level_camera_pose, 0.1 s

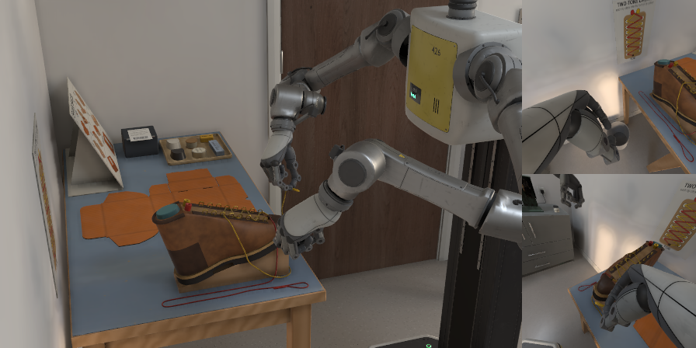R 66 747 1551, 35 93 -15, -67 13 -73, 0, tips 19 44 123, 19 57 124, 7 48 71, -11 45 63. L 69 675 1134, 7 91 40, 95 -18 26, 4, tips 17 -36 122, 19 -65 124, 7 -47 80, -11 -44 71. Base. Camera 935, -1 41 91, 100 2 0
R516687638535593485433513427000t500500500i500500500m500500500r500500500 L517669534507591540595482526004t500500500i500500500m500500500r500500500 B500500500

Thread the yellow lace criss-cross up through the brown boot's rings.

R520680630534593484428514432000t501508496i501493497m500500498r500500498
